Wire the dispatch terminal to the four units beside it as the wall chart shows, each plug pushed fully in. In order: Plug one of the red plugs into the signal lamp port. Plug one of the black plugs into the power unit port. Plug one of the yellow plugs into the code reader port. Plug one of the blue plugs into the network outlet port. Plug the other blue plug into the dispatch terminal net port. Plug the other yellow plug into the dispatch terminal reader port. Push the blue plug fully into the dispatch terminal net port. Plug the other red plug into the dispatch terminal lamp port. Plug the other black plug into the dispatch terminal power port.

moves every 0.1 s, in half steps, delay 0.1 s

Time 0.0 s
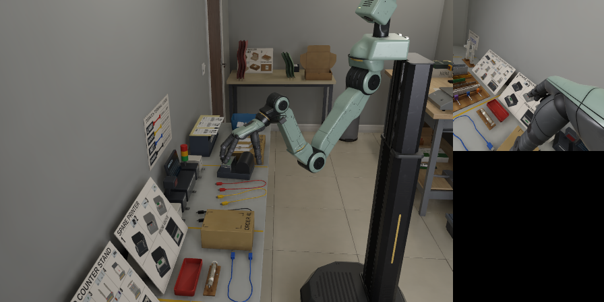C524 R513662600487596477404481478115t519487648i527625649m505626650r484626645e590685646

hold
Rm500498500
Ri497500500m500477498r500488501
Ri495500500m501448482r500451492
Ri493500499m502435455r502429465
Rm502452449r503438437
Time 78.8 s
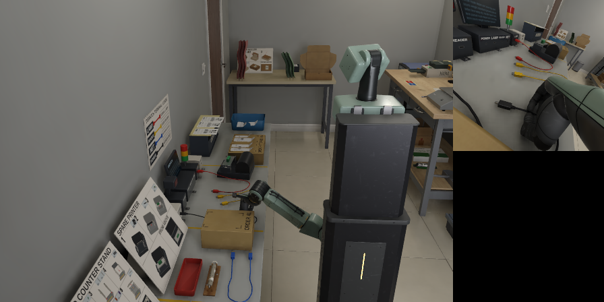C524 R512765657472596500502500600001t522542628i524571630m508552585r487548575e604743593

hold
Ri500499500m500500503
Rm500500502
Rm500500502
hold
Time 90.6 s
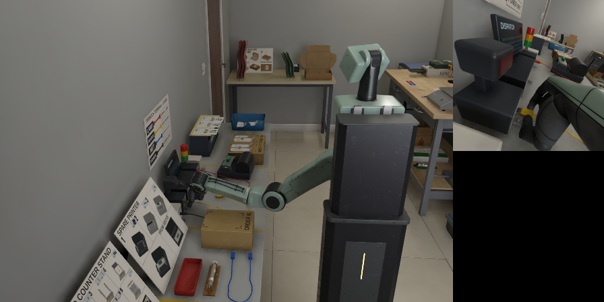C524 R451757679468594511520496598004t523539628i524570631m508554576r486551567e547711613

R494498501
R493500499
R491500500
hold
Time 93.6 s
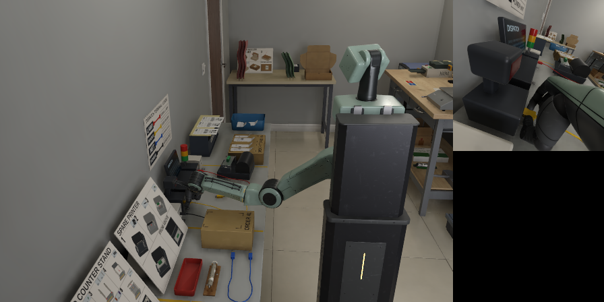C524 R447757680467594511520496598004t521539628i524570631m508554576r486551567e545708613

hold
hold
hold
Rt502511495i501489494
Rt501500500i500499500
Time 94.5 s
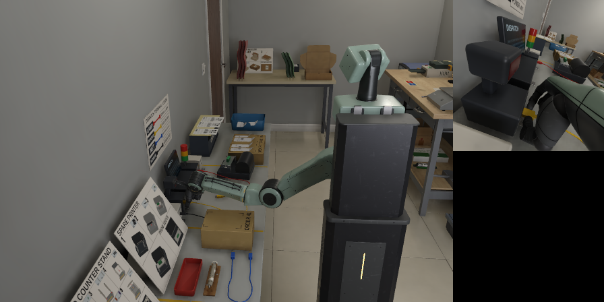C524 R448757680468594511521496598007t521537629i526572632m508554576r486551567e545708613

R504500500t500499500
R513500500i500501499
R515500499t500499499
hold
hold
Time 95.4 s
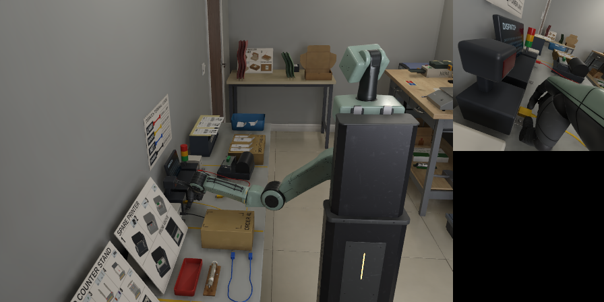C524 R450757680467594511521496598007t521537628i525574631m508553581r487549572e547710613

Rt501499500i500496500m500499508r500500506
Rt501498500i500495500m500499506
Ri500495500
Rt500504498i500497498
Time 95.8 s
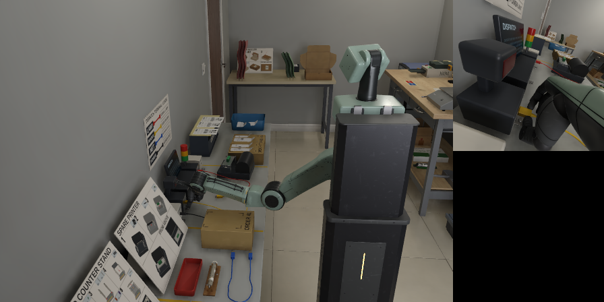C524 R450757680467594511521496598006t522536629i524571631m508552589r487548579e547710613

Rt501514494i502491494m500500497r500500497
Rt502521490i503484490m500500496
Rt503522490i504482489r500500496
Ri502481488m500500496r500500496
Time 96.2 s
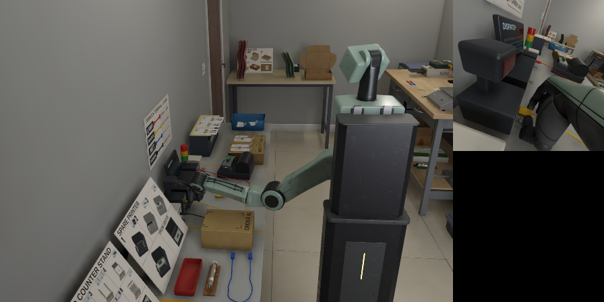C524 R450757680468594511521496598003t522539628i530570630m508552586r487548577e547710613

R499498498t503521490i498481488m500500496
Rt504521489m500500496r500500497
Rm500500496r500501497
hold
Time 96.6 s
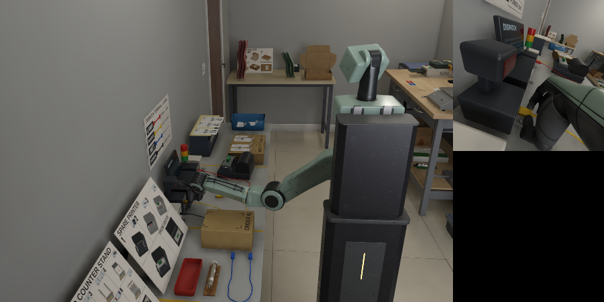C524 R450757679467594511520496598003t521539628i525571631m508552582r487549573e547710613

Ri503480487m500500496r500501497
R498500501
R496498500m500501497r500501497
R494496501
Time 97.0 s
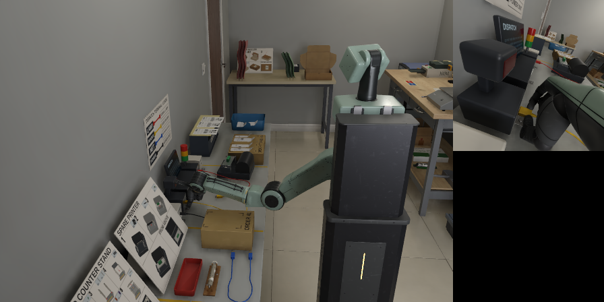C524 R449757679468594511520496598003t521539628i524571631m508552577r486550570e546710613

R491496500
R491498500t505521489m500501499r500501499
R491502500
R490498499
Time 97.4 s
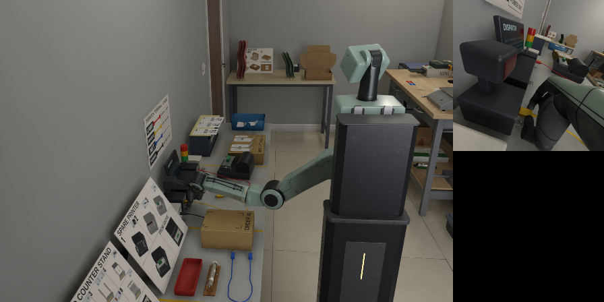C524 R449757680468594511521496598004t520539628i524571631m508554576r486551568e546709613

R487496498
hold
R488500500
R487500500
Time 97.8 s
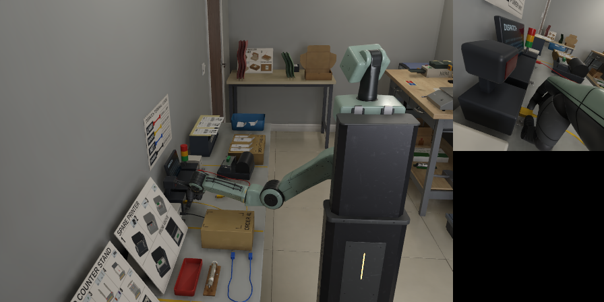C524 R449757679468594511521496598004t520539628i524571631m508554576r486551567e545709613

R486496499
R484498500
R483498502
hold
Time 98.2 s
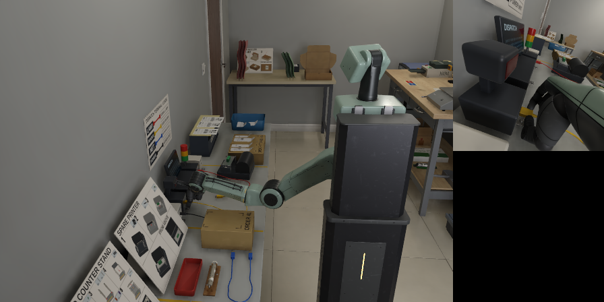C524 R449757679468594511521496598004t519540628i524571631m508554576r486551567e545708613

hold
R492500502
R498500501t508521489
R501500502
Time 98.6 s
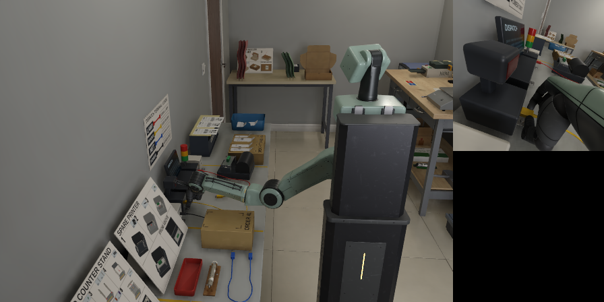C524 R448757679467594511521496598004t519539628i524571631m508554576r486551567e546709613

R503500501
hold
hold
hold
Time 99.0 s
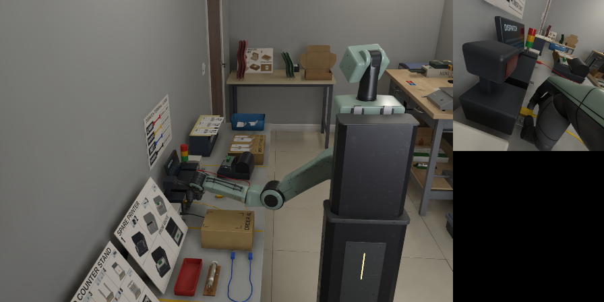C524 R449757679467594511520496598004t520539628i524571631m508554576r486551567e546709613

Rt504511495i502489494
Rt499500500i500499500
Rt500499500i500501500
Rt500499500
Rt501499500i500501500
Ri500501500
R503502501i500501500
R507500501t500499500
R509500500
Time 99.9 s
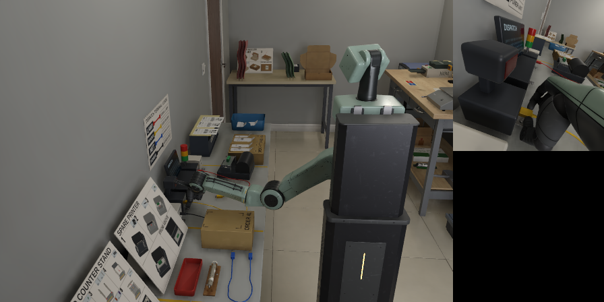C524 R449757680468594511520496598008t520536629i524573631m508554576r486551567e547710613

hold
hold
Rt500500499
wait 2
R505484497t500497500i499505499m500500501r500499501
R510466497t501495500i499507499m500499506r500498506
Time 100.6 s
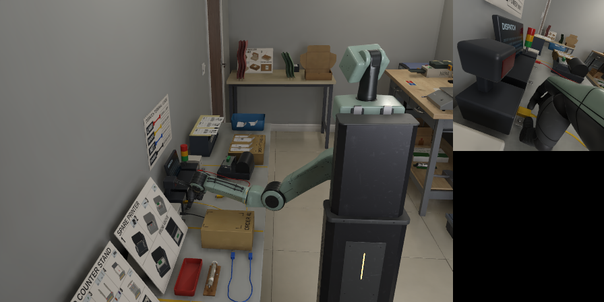C524 R450756679468594511521496598009t520536628i524573631m508554576r486551567e547711613

R516452496t501496501m500498509r500497508
R520446496t502499501m500498509r500498508
R519442497t501501501m500500507r500499506
R515440499m500500505r500500504
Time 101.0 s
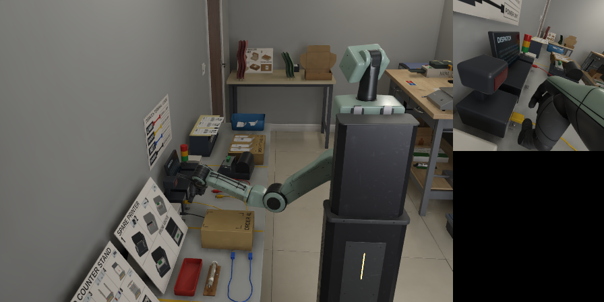C524 R454746679467594511521496598015t522532629i523580630m508552585r487548576e549713612

R509450500r500500503
R502464499m500500502
R500480500
hold
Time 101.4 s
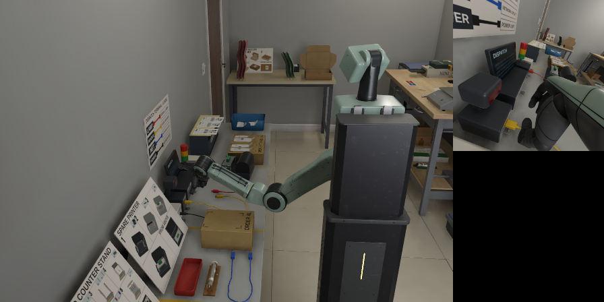C524 R455736678467594511521496598014t522532629i523580630m508552589r487548579e548712613

hold
hold
B497500500
B492500500
B486500500
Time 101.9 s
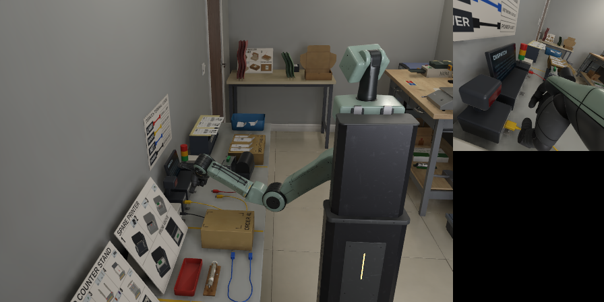C524 R455736678467594510521496598014t522532629i523580630m508552589r487548579e548712611

B480500500
B475500500
B470500500
B465500500
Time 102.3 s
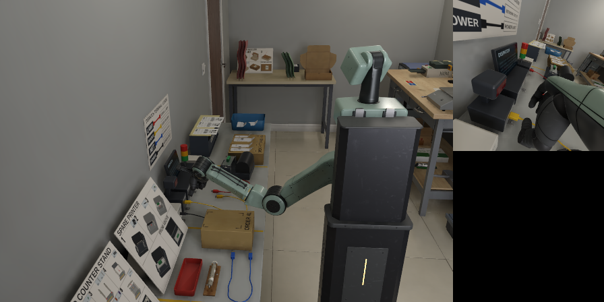C524 R454736668467594511521496598014t522532629i523580630m508552589r487548579e547712601

B460500500
B455500500
B451500500
B448500500
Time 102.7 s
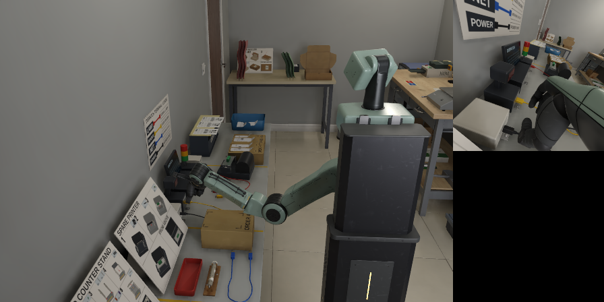C524 R453736653467594510521496598014t522532629i523580630m508552589r487548579e546712587

B445500500
B442500500
B439500500
B437500500
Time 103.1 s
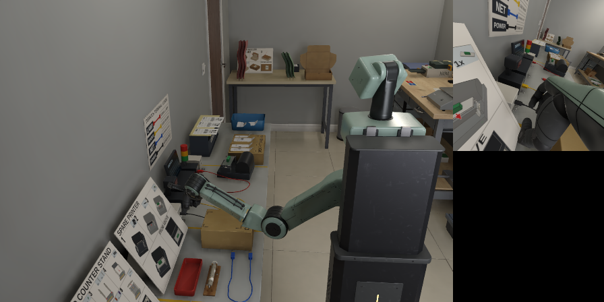C524 R450736626467594511521496598014t522532629i523580630m508552589r487548579e542712556

B436500500
B435500500
B435500500
B436500500
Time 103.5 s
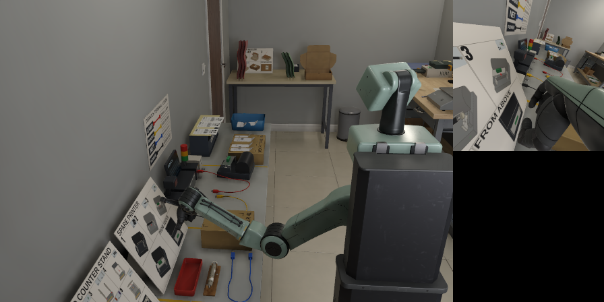C524 R447736597467594511521496598014t522532629i523580630m508552589r487548579e539712528

B436500500
B437500500
B438500500
B441500500
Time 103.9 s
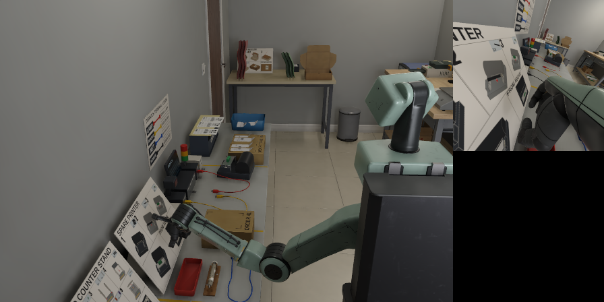C524 R444736569467594511521496598014t522532629i523580630m508552589r487548579e536712500

B444500499
B447500499
B450500500
B454500500
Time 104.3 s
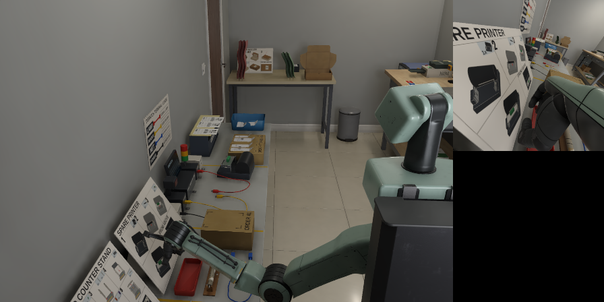C524 R442736545467594511521496598014t522532629i523580630m508552589r487548579e534712476

B458500500
B463500500
B468500500
B473500500
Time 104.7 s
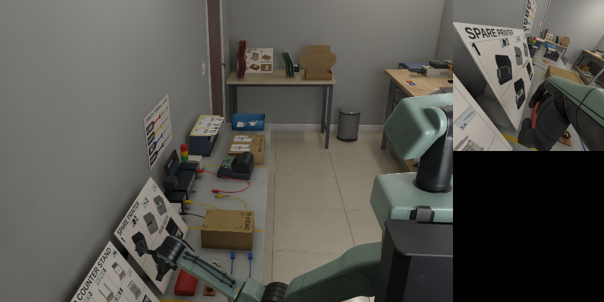C524 R440736527467594511521496598014t522532629i523580630m508552589r487548579e532712460

B478500500
B484500500
B490500500
hold
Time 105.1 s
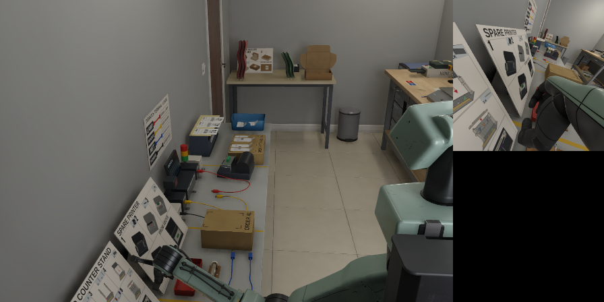C524 R439736518467594511521496598014t522532629i523580630m508552589r487548579e531712452

hold
hold
hold
hold
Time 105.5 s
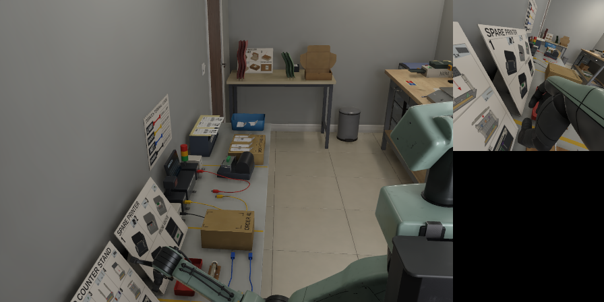C524 R439736518467594511521496598014t522532629i523580630m508552589r487548579e531712452

R517502511500508500500
R537506526500516500500
R555510538499524503500
R570510549499530503500
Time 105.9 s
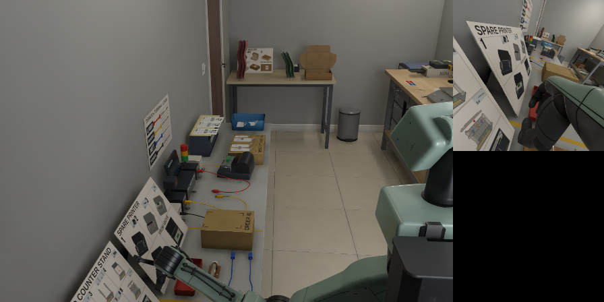C524 R444737522468594513529496596014t522532629i523580630m508552589r487548579e534713454

R580510554500534500500
R583512557500538500500
R584514559501540502500
R585514560501538502500
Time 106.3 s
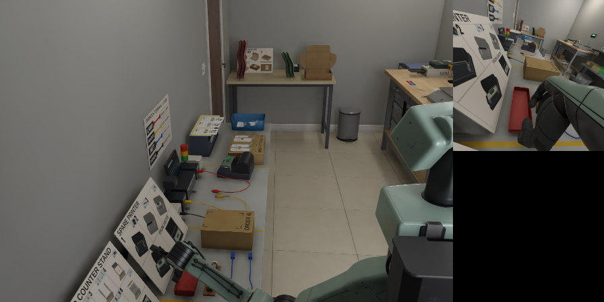C524 R462739534471593521553497585014t522532629i523580630m508552589r487548579e539716458

R585514560500538500500
R584514559500538500500
R584514559500540500500
R584514559500540500500
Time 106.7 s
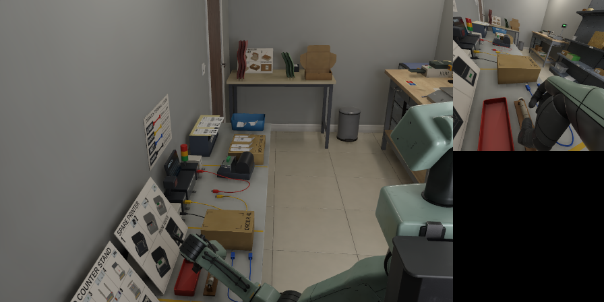C524 R481742548477593529575498566014t522532629i523580630m508552589r487548579e543717464

R585512560501538502500
R585512560501538502500
R584512559501538502500
R582512558502538499500
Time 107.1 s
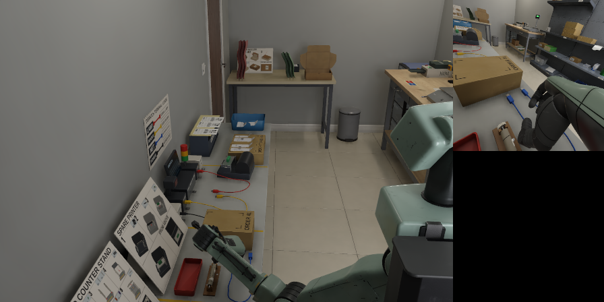C524 R500745561485592535591500541014t522532629i523580630m508552589r487548579e547715473

R575512555502534499500
R567510548500530500500
R551508536500524500500
R536504524500516500500
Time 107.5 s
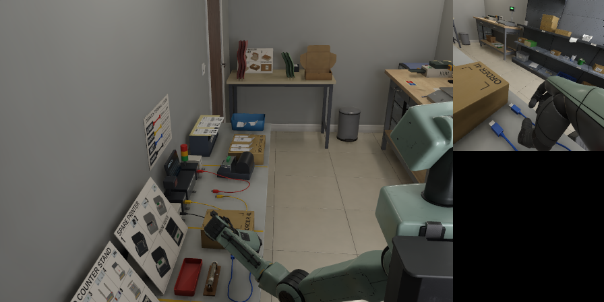C524 R516748573493592538599500517014t522532629i523580630m508552589r487548579e549710481

R517500511500508500500
R506500503
R500500500502500499500
hold
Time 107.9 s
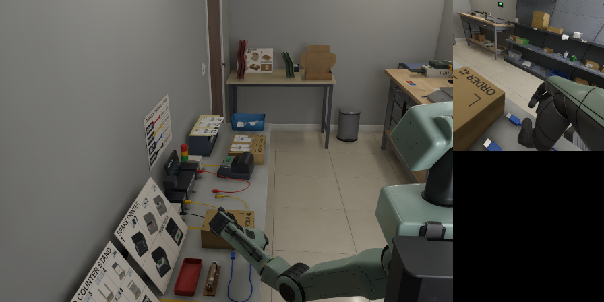C524 R520748575495592538599500512014t522532629i523580630m508552589r487548579e550709482

hold
hold
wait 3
R500518509500502500500t500498500i499502500
R500538516
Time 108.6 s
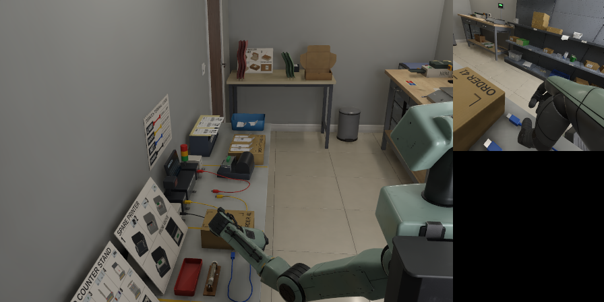C524 R520749575496592539599500512014t522532629i523580630m508552589r487548579e549709483

R500550521498504501500
R499550523
R499540519501502502500
R500530512
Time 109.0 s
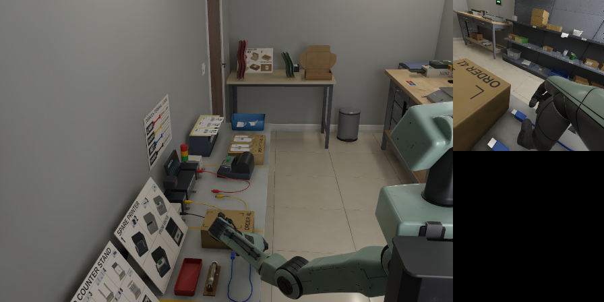C524 R520760580497592538600500509017t522531629i523582631m508552589r487548579e548704487

R500526509
R500522509
R500514504
hold
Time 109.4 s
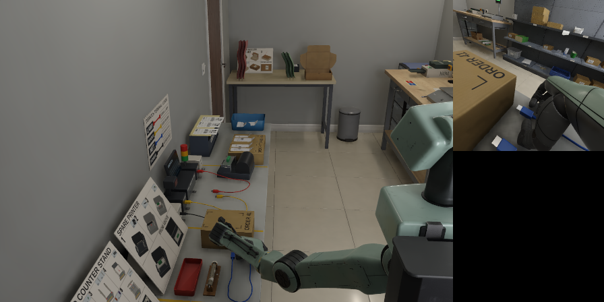C524 R519765582496592539600500509017t522531629i523582631m508552589r487548579e547701489

hold
hold
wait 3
Rt500503500i500496500
Rt501505500i501495500
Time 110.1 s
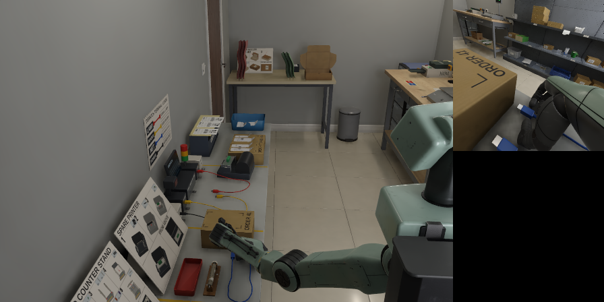C524 R519765582496592539600500509017t522531629i523582630m508552589r487548579e547701488

Rt500505500
Rt500503500i501495500
Ri501495500
Rt500501500i500495500
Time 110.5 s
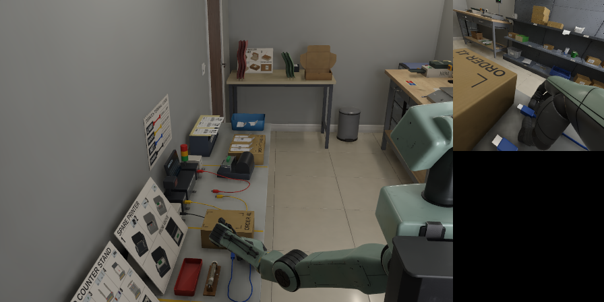C524 R519765582496592539600500509009t522536629i524576631m508552589r487548579e547701488

Rt500502500i500495500
Rt500503500i500495500
Rt500504500i501495500
Rt500502498i501497498
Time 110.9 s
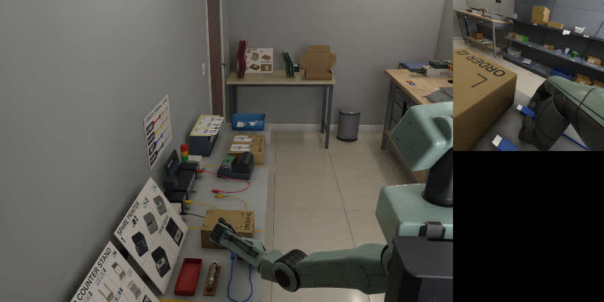C524 R519765582496592539600500509005t522537629i524570631m508552589r487548579e547701488

Rt501510495i502490494m500500497r500501497
Rt502518491i503483489m500500496r500500496
Rt502515493i503486492
Rt502512495i502488494m500500496r500500497
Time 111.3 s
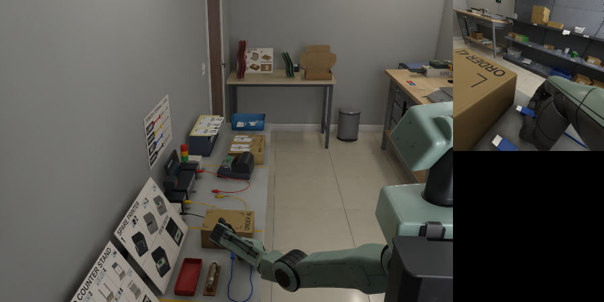C524 R519765582496592539600500509002t522539627i526569630m508552586r487549576e547701488

Rt502508497i499491495m500500496r500500497
Rm500500496r500500497
Rm500500496r500501497
Rm500500496r500501497
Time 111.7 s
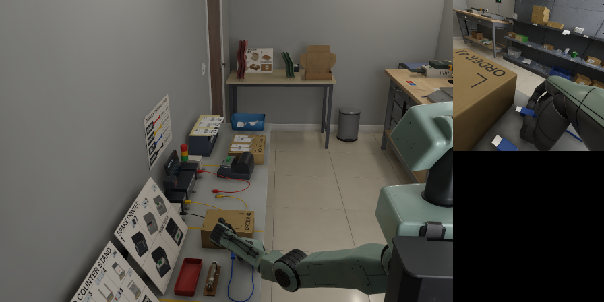C524 R519765582496592539600500509002t522539628i526569631m508552582r487548573e547701488

hold
R500486500m500501497r500501497
R500464500
R500446496502498499500
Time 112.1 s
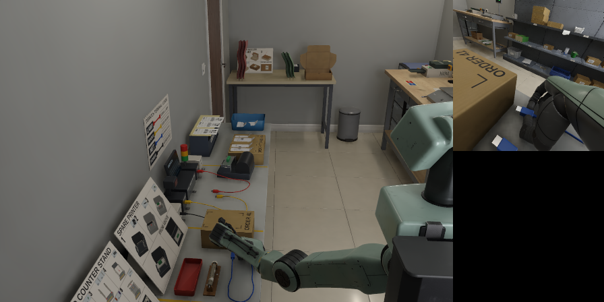C524 R519763582496592539600500509003t522539628i525569631m508553577r486550569e547702488

R499436489504494500500t502510496i501490494m500501499r500502498
R499432485505492502500t503513495i502487493
R500430479507490501500t503515494i502485492
R498426476510488501500t503517492i503483490
